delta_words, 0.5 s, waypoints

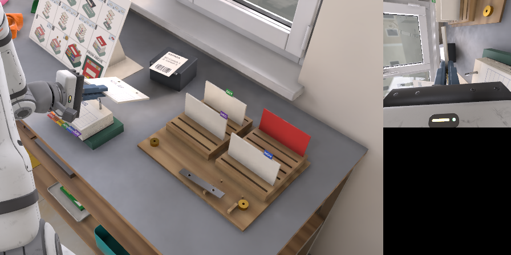R -191 661 792, 69 36 63, -18 93 -33, 4. Camera 826, 4 70 71, 100 -6 0

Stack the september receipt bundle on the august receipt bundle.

R left 94 down 28 tipaway 17 ccw 2 tipright 9 close 4
